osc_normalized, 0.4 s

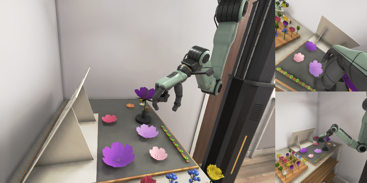R 364 296 159, 1 5 -100, 93 38 3, 43, tips 20 12 147, 20 96 143, 8 52 89, -14 48 80. Base. Camera 437 836 391, 9 -95 -31, -99 -13 9

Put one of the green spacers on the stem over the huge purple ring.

[-0.286, 0.399, -0.263, -0.040, 0.003, -0.009, 0.61, 0.016, 0.074, -0.084, 0.018, -0.087, -0.046, 0.000, 0.000, 0.000, 0.000, 0.000, 0.000, 0.000, 0.000, 0.000]
